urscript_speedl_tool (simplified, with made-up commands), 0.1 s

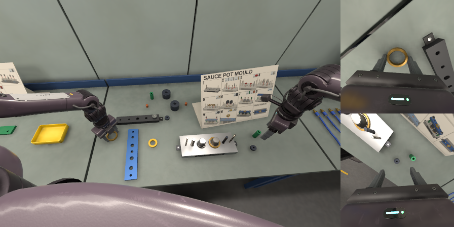R 420 543 299, 0 100 0, 63 0 78, 71. L -320 699 356, 0 100 0, 56 0 83, 57. Base. Camera 1576, 0 81 58, 100 0 0

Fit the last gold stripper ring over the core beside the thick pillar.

right: speedl(in_tool([0.003, 0.000, 0.000, 0.00, 0.00, 0.00]), a=5)
right: rq_move(90)
left: speedl(in_tool([-0.099, 0.016, -0.087, 0.00, 0.00, 0.00]), a=5)
left: rq_move(147)
set_base([0.000, 0.000, 0.00])
